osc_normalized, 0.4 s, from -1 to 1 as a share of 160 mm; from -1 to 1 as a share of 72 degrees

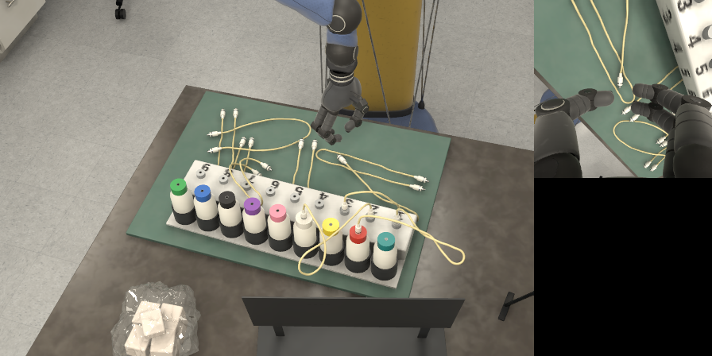R 789 -97 120, 10 0 -99, 66 -75 7, 26, tips 0 -25 159, 15 23 160, -15 24 160. Base. Camera 2120 -38 1548, -63 -13 -77, -10 99 -8

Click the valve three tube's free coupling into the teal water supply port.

[-0.024, -0.031, -0.198, 0.006, 0.063, -0.006, 0.66, 0.000, 0.000, 0.000, 0.000, 0.000, 0.000, 0.000, 0.000, 0.000, 0.000, 0.000, 0.000]
